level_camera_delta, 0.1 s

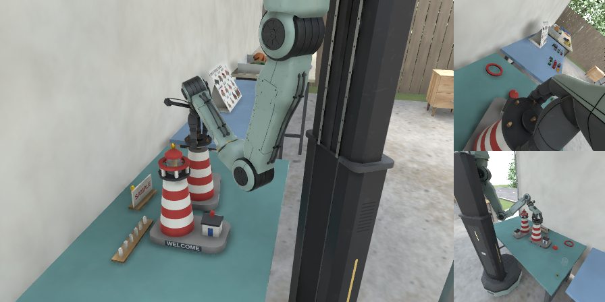R -104 536 1261, -3 100 0, 18 1 98, 99, tips 18 -2 149, 30 118 151, 8 115 150, -13 52 67. Base. Camera 810, 1 42 91, 100 -1 0

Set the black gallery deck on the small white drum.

R499506499500501502485t500515501i499495501m500489500r500500500 B500500500
